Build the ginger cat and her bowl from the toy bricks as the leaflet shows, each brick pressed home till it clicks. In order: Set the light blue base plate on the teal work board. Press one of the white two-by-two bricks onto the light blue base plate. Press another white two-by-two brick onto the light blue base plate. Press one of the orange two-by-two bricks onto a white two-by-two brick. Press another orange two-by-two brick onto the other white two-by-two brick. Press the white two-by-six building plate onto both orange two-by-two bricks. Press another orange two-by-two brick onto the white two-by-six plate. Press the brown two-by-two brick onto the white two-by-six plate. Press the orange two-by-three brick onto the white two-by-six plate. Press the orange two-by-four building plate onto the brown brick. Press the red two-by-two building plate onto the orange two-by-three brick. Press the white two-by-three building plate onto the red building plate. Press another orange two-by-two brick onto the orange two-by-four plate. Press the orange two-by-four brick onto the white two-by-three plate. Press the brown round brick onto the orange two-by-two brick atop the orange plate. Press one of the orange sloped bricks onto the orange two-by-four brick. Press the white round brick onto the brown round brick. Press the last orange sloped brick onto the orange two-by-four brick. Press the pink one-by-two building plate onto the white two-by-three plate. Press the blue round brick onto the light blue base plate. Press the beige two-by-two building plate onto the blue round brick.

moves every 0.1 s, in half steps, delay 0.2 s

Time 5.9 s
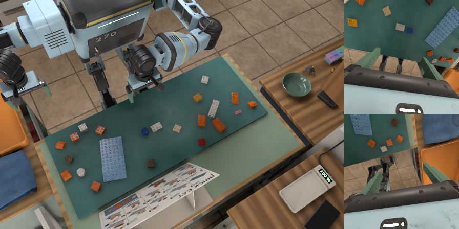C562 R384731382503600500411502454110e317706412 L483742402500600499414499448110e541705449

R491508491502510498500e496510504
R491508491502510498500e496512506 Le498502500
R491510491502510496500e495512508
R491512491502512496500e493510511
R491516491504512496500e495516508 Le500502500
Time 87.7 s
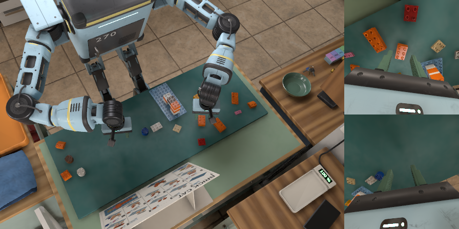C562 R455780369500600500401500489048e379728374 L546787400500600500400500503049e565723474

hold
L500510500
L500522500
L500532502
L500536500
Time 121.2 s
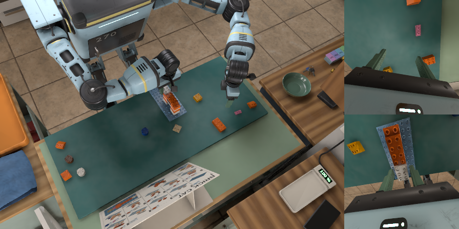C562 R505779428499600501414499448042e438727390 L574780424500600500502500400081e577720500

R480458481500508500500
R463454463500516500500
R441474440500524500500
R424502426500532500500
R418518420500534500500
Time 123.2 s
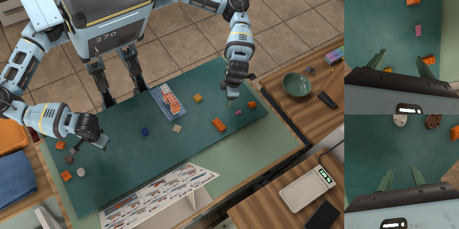C562 R429783355501600501414500551049e356724380 L574781424500600500502500400081e577720500

R426518428500532500500
R435514435498528500500e483492507
R454510453498518500500
R474506472498510500500
R487504487500506500500
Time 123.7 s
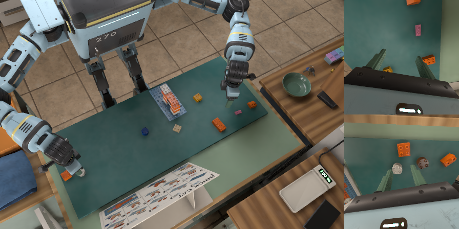C562 R408788334500600501434500575049e350723383 L574781424500600500502500400081e577720500

R496500496
hold
hold
hold
R492504505500502502500
R485508509500504500500
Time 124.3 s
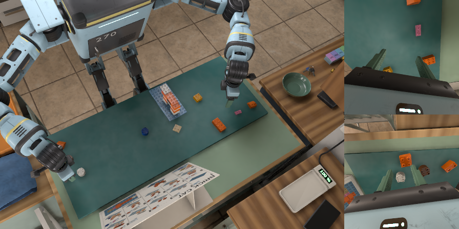C562 R406788333501600501436500576049e350723383 L574781424500600500502500400081e577720500

R483518509500504500500
R483528507500504500500
R490530505
R498522502
R500512502
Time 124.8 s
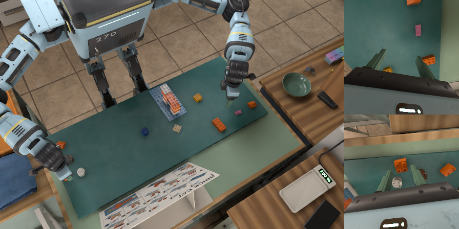C562 R402794334500600501438500579049e347724385 L574781424500600500502500400081e577720500

hold
R500500500
R500500500500500500470
hold
hold
hold
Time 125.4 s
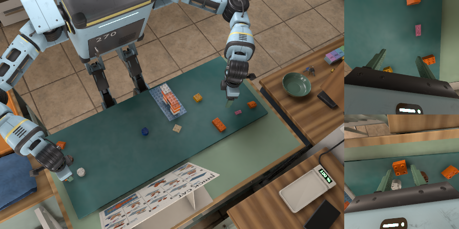C562 R402795335500600501438500579034e347725385 L574781424500600500502500400081e577720500

hold
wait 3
R500486500
R504470502500498500500
R521450510500492500500
R540440525500486500500
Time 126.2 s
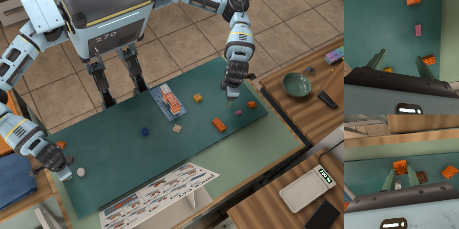C562 R403792335500600500438500578030e346724385 L574781424500600500502500400081e577720500

R568452543500476500500
R589474557500468500500
R597486563500464500500e548504476
R599488562500464500500e556504474
R599488562500464500500e562508475
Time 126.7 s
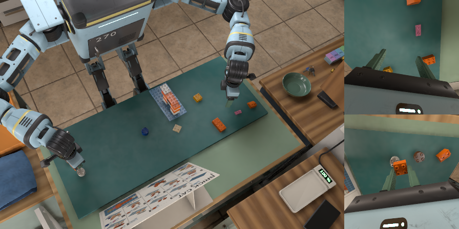C562 R422782347500600500420500561030e354723381 L574781424500600500502500400081e577720500

R597490565502464500500e570510476
R599486562500464498500e577506478
R597490565500464498500
R597488565500464498500
R597488563500464500500
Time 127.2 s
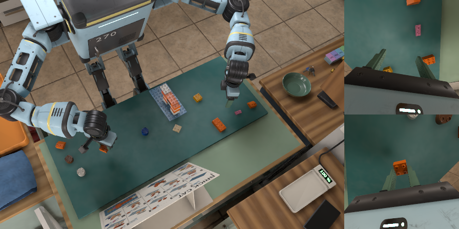C562 R450778365500600500404500529030e374725374 L574781424500600500502500400081e577720500

R599488562502464500500
R599488562502464498500
R599488562500464498500
R599488562498464500500
R599488564500464500500
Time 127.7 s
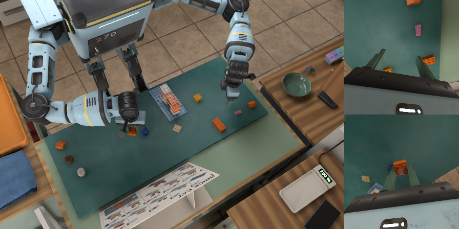C562 R478775382500600501400500495030e402726374 L574781424500600500502500400081e577720500

R597488565500464498500
R597488563500464498500
R597488561500466498500
R591490557500468498500
R576496548500472498500
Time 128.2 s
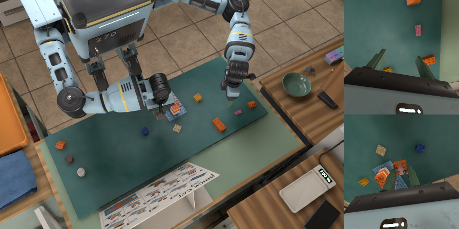C562 R505772400500600501408500461030e431723384 L574781424500600500502500400081e577720500

R547510530500482498500
R519520511
R504516502
hold
hold
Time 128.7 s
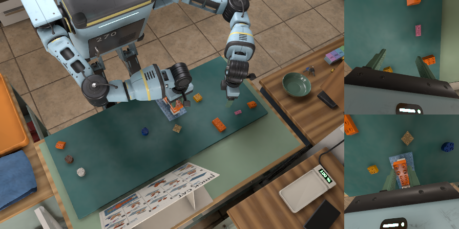C562 R517774407500600500414500449030e441723392 L574781424500600500502500400081e577720500

hold
hold
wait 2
R500504500
R500506502
R498508504
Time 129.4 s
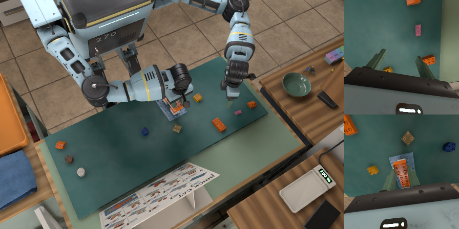C562 R517775407500600500414501449030e441723392 L574781424500600500502500400081e577720500

R498510506
R500510504
R500508504500500502500
R498506502
R498504502
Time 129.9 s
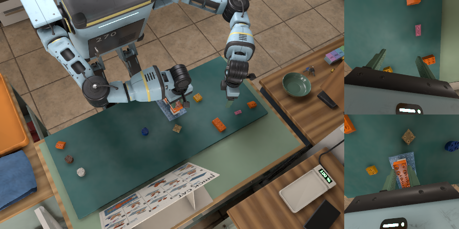C562 R516777408500600501414500449030e442724392 L574781424500600500502500400081e577720500

R498504502
R498506502
R498512502
R498518502
R498524502
R498530502
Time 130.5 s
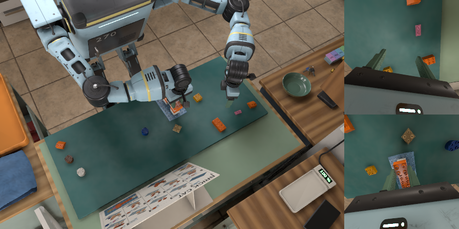C562 R516777409500600500414500449030e442724392 L574780424500600500502500400081e577720500

R498530502502500500500
hold
hold
hold
R498514502
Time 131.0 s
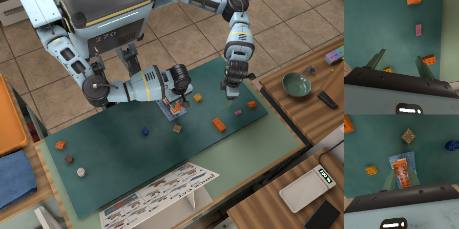C562 R516777409500600500414500449030e442724392 L574781424500600500502500400081e577720500

R498500500
R498496500
hold
hold
R502500498
